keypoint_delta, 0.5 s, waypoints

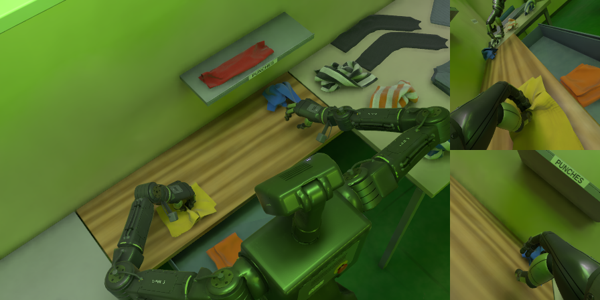R 169 1545 1137, -33 91 25, -73 -42 55, 34, tips 15 22 124, 24 71 126, 7 72 125, -10 40 66, -21 39 60. L -213 1618 844, 1 100 0, -78 1 -63, 1, tips 16 -39 123, 23 -55 125, 6 -55 125, -10 -42 56, -22 -42 51. Base. Camera 2433, -4 83 55, 100 5 0

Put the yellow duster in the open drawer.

R500500500503502498496498503t500500500i500500500m500500500r500501500l500500500 L501459501503499502496499497t501485494i498509497m499507497r500500500l501500500 B500500500
